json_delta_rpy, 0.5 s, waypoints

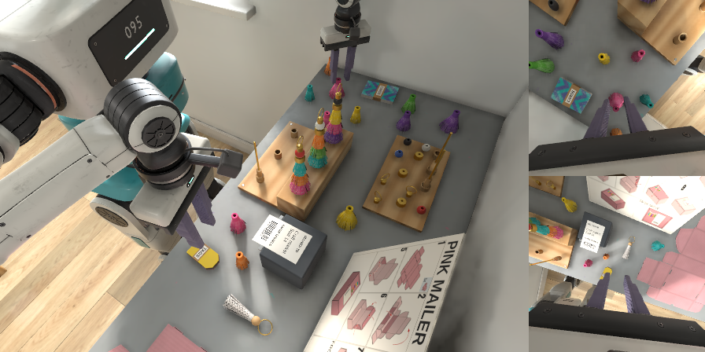R 370 -256 282, 0 0 -100, 0 -100 0, 33. L 459 430 92, 0 0 -100, -84 -54 0, 33. Base. Camera 596 -441 773, -27 53 -81, 93 35 -8

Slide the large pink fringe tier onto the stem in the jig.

{"right": {"rotation": {"roll": 0.1, "pitch": -0.2, "yaw": -0.1}}, "left": {"position": {"x": -6.1, "y": 18.9, "z": 11.7}, "rotation": {"roll": -0.2, "pitch": -0.2, "yaw": -0.1}}, "base": {"forward": 0.5, "left": 0.0, "turn_left": 0.0}}
